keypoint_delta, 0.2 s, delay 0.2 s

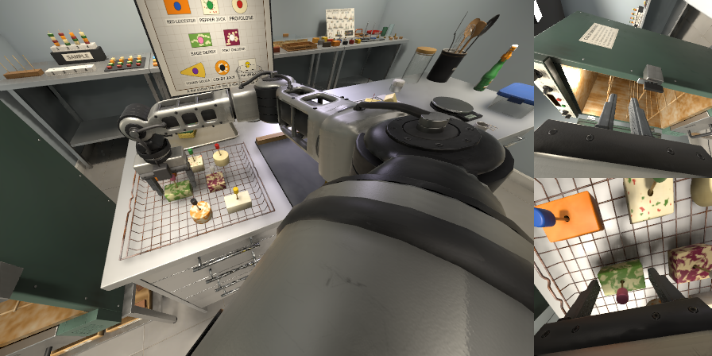R -264 405 333, 0 100 0, 94 0 34, 82. L -416 304 -39, -80 0 60, 0 100 0, 22. Base. Head -54 48. Camera 444, 0 74 67, 100 0 0

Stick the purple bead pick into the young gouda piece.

R518434514499499504501500496 L500500500 B500500500
